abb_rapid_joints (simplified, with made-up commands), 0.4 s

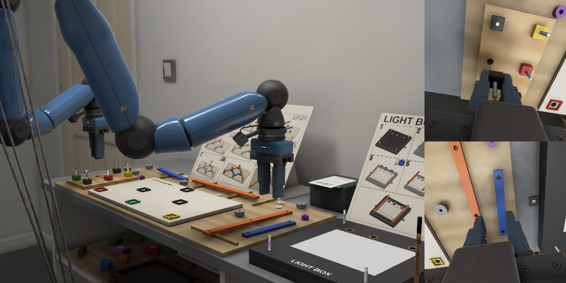R joints 31 14 98 0 -112 -31, 451 -440 933, 0 0 -100, 0 -100 0, 32. L joints 13 -5 120 0 -114 -13, 390 286 933, 3 1 -100, 0 -100 -1, 21. Torso joints 752. Base. Camera -429 -1256 1248, 64 75 -16, 76 -65 -1
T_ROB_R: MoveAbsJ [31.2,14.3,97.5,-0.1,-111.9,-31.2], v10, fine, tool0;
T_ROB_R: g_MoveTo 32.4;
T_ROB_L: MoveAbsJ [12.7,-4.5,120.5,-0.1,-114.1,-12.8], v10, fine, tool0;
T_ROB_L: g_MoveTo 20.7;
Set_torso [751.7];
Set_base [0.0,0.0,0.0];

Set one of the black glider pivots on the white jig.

T_ROB_R: MoveAbsJ [31.1,14.3,97.5,-0.1,-111.9,-31.1], v10, fine, tool0;
T_ROB_R: g_MoveTo 32.8;
T_ROB_L: MoveAbsJ [-2.1,-5.0,120.6,0.1,-114.3,1.7], v300, fine, tool0;
T_ROB_L: g_MoveTo 0.0;
Set_base [0.1,0.0,0.0];
